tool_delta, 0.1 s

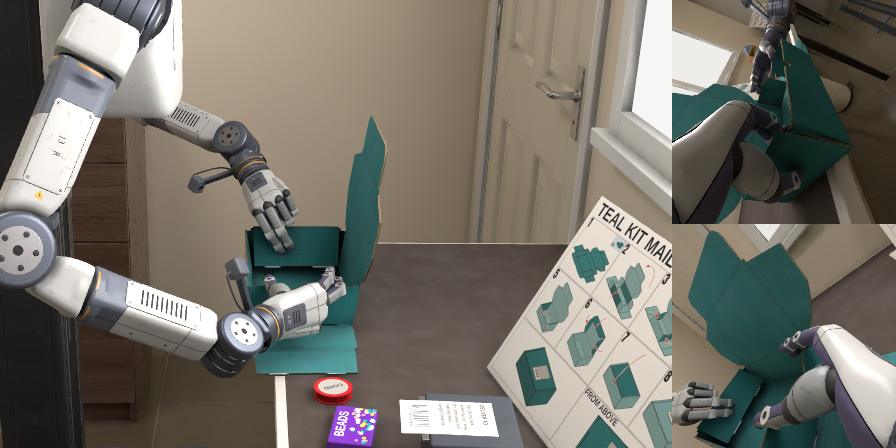R -36 639 1453, -8 8 99, 99 -11 9, 82, tips 20 2 126, 24 97 126, 8 99 126, -10 41 60, -21 41 54. L -69 671 1679, 52 83 -19, -7 27 96, 26, tips 17 -24 124, 23 -67 124, 6 -64 123, -10 -43 56, -22 -42 51. Base. Camera 720, 1 35 94, 100 -3 0

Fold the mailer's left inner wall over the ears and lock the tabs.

R498501500500500500502t495498499i500501500m498500500r500500500l500500500 L503496504493501504488t500498499i500500500m500499500r500500500l501501500 B500500500
